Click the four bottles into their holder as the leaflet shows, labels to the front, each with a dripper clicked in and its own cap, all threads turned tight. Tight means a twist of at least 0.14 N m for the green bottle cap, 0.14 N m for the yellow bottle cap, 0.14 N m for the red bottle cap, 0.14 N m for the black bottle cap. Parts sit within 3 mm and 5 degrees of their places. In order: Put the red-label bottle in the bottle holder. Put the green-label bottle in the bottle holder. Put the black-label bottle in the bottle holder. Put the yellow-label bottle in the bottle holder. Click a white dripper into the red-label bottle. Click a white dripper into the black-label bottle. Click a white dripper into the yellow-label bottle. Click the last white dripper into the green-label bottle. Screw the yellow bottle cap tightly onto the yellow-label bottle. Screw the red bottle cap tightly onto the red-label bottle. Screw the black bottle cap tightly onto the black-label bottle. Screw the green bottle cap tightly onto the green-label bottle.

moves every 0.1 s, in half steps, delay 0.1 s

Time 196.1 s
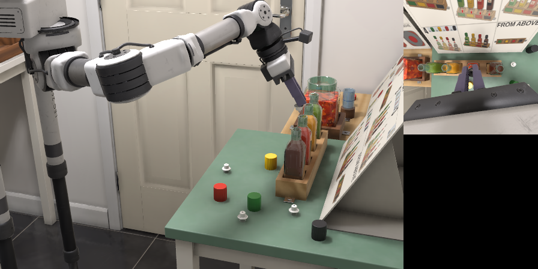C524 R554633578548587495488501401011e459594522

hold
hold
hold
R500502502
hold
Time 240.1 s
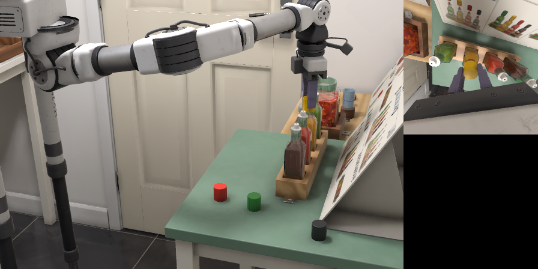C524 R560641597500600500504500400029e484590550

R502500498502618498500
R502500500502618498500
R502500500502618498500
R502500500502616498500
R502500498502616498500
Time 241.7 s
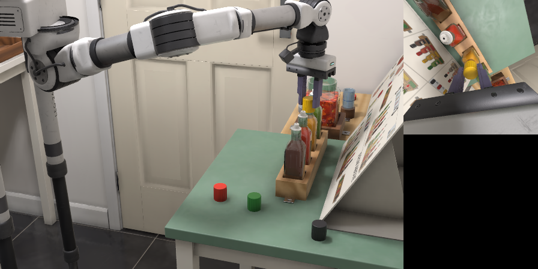C524 R560642597499600501424499565029e482582553

R500500500
R498500500500490498500
R500500500500452498500
R500500500498410500500
R500500500498388500500
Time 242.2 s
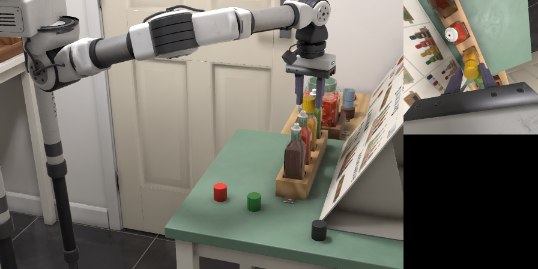C524 R560642597500600501411500547040e482582552

R500500502498384500500
R500502500498384500500
R500500500500382500500
R500500500500382500500
R500500500498384500500
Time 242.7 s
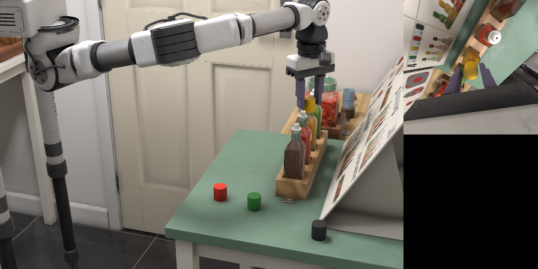C524 R560642597500600501415501447040e483586551

R500500500498384500500
R500500500498382500500
R500500500498382500500
R500502500498382500500
R500500500500384502500
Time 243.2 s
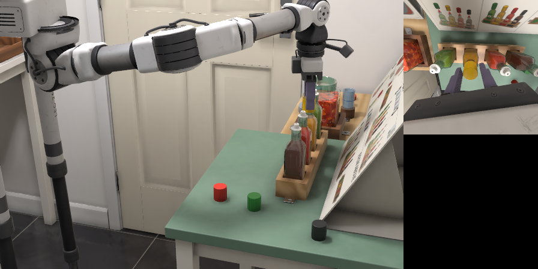C524 R560642597501600500503500400040e483589550

R500500500500384502500
R500500500500384500500
R500500500500390500500
R500500500498428500500
hold
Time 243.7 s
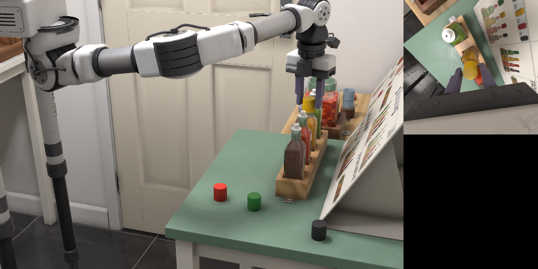C524 R560642597500600501585500448040e484592550

R500500500500496500500
R500500500500500500460
hold
hold
hold
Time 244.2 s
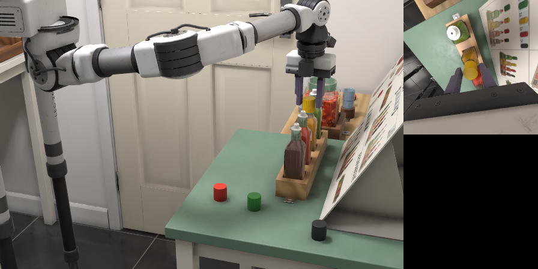C524 R560642597500600500588500453040e484592550

hold
hold
R500500498500508500500
R500500498502542500500
R500500498502580500500e500502498
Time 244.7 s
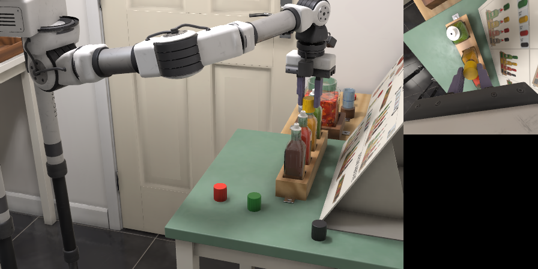C524 R560642597500600500586500449030e484592550

R500500500500600500500
R500500500500604500500
R500500500502604498500
R500500498502604498500
R500500498502604500500
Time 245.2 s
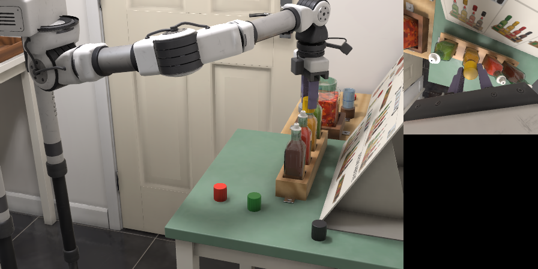C524 R560642597500600500515500401030e484591550

R500500500500604500500
R500500500502604500500
R500500500502604500500
R500500500502604500500
R500500500502604498500
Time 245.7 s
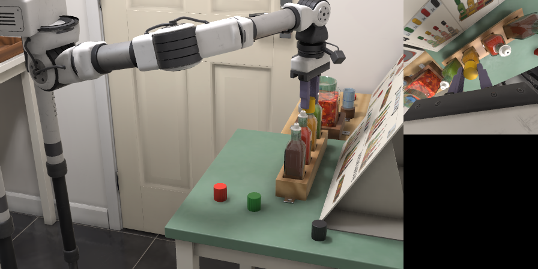C524 R560642597500600500430500429030e483588550

R500500500502604498500
R502500500502604498500
R502500500502600498500
R502500500502594498500
R502500500500582500500
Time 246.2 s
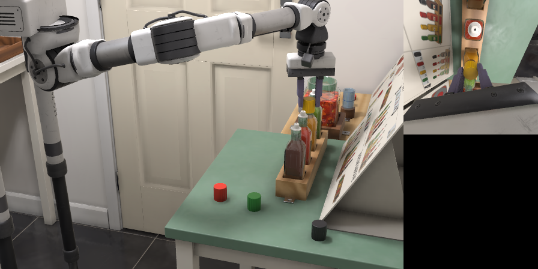C524 R560642597500600500401500511030e483585551

R502500500500568500500
R502498502500540498500
R502498500500518498500
hold
hold
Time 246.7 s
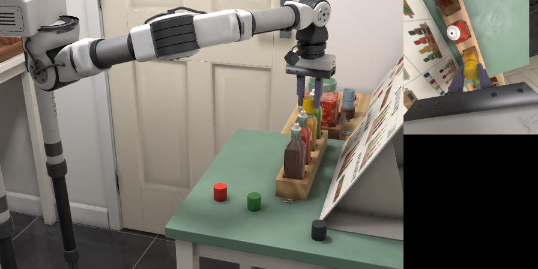C524 R560642597500600500412499548030e483583552

R500500498500502498520
R500502498
hold
hold
hold
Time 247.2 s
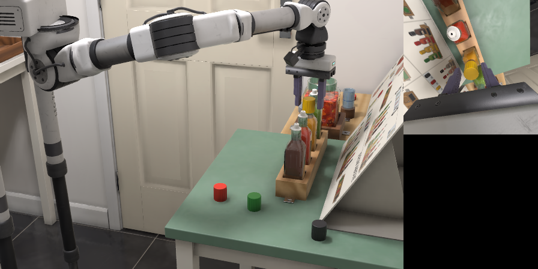C524 R560642597500600501413500549050e482583551

hold
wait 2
R500486500500484500500
R498472500500464500500
R491460493500438500500
R482456485500416500500
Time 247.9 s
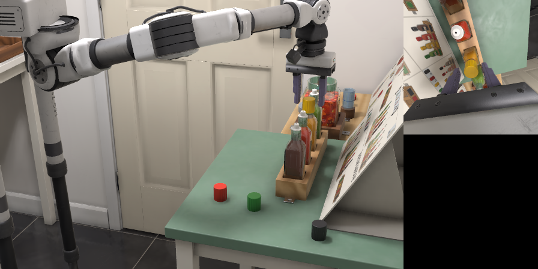C524 R560640597500600501408500538050e482582551

R473462476500402500500
R464476468500398500500
R457496463500398502500
R451508460500396502500e466520446
R446520457500396500500e461528439
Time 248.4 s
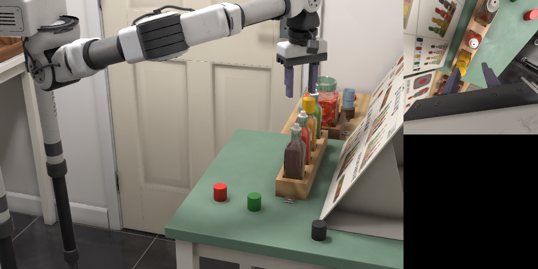C524 R553632590500600501410500457050e476581543

R442528455500396500500
R441534452500396500500
R440538454500396502500
R438542454500396500500
R436544454500396500500
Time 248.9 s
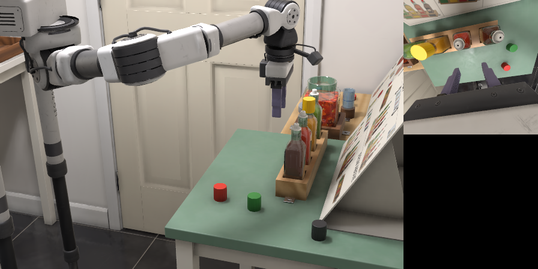C524 R538640579499600501480501402050e465589528

R435546452500396500500
R435546452500396502500
R433544451500396502500
R433544449500396500500e429546459
R433544451500396500500
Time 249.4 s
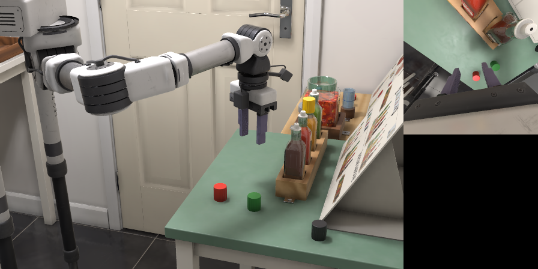C524 R521651567499600501567501426050e448598515

R438544454500398500500
R446544459500396500500
R455546465500398502500
R467544477500408502500
R482538485500424500500
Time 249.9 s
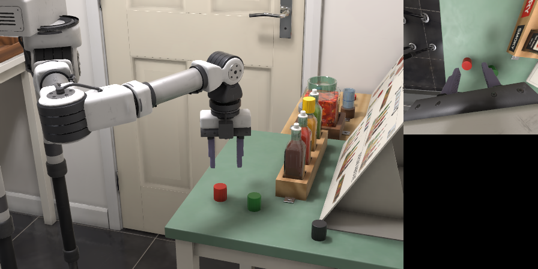C524 R506663556499600501600500508050e431608507

R491526495500448500500
R496514497500470500500
R500506500500486500500
hold
hold
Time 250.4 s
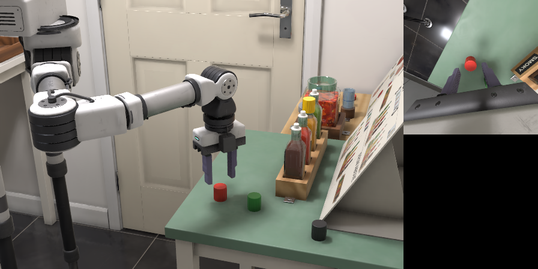C524 R503669554500600501587500549050e427611506

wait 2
R500512500
R498526498500502500500e496520499
R498536498e500526502
R500536500
R500526500
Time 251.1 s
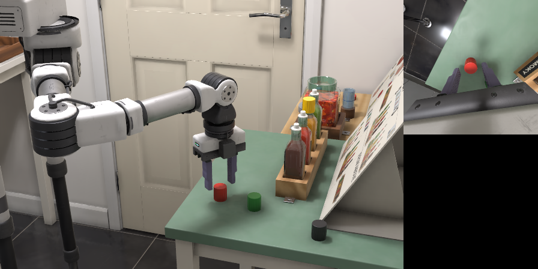C524 R503673554499600501588500548050e427614506

R500516500500500500460
R500508498500500500460
R500504500500500500460
hold
R500500500500500500460
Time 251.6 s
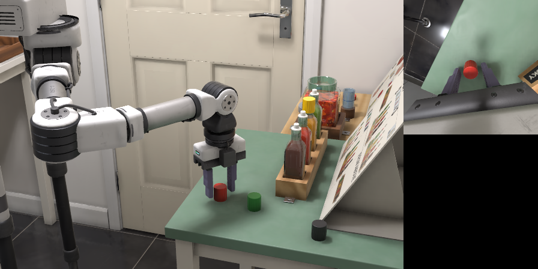C524 R503677554499600501588500548040e427616506

hold
hold
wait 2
R502484502500492500500
R507468505500484500500
R519450509500474500500
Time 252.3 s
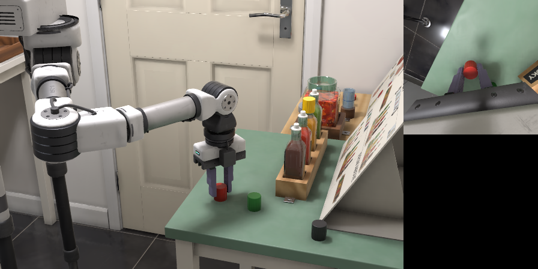C524 R503676554499600501587500550030e427616506

R532440515500468500500
R547434523500464500500
R556434529500462500500
R562434532500462500500
R564432532500464500500
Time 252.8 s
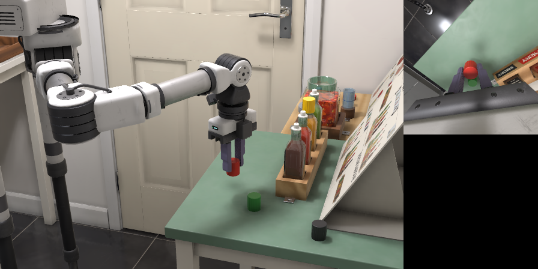C524 R512661558499600501569500572030e437607509

R564432532500464500500
R562430532500464498500
R560432529500464498500
R558434529500464500500
R560442531500464500500e556456547
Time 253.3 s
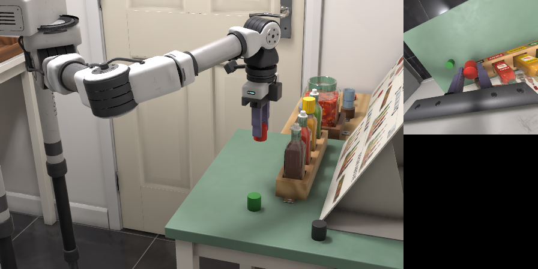C524 R528643566499600501542500591030e454598518

R560448531500462500500e549454548
R562454532500464498500e549464550
R562462532500464498500
R558480529500464498500
R551496526500464498500
